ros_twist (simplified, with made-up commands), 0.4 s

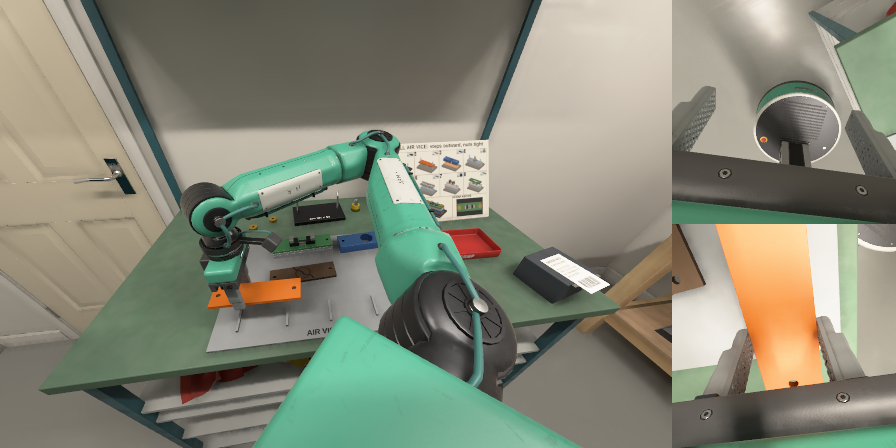R 433 -227 109, 0 0 -100, -64 77 0, 53. L 670 209 326, 0 0 -100, 0 -100 0, 110. Base. Head -58 36. Camera 102 -75 509, 43 -69 -59, -85 -53 0

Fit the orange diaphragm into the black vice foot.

right_twist: {linear: {x: 0.060, y: -0.171, z: 0.089}, angular: {x: 0.01, y: 0.00, z: 0.03}}
right_gripper: {position: 0.043}
left_twist: {linear: {x: 0.000, y: 0.001, z: 0.000}, angular: {x: 0.00, y: 0.00, z: 0.00}}
left_gripper: {position: 0.110}
cmd_vel: {linear: {x: 0.000, y: 0.000}, angular: {z: 0.000}}
head: {pan: 0.00, tilt: 0.00}
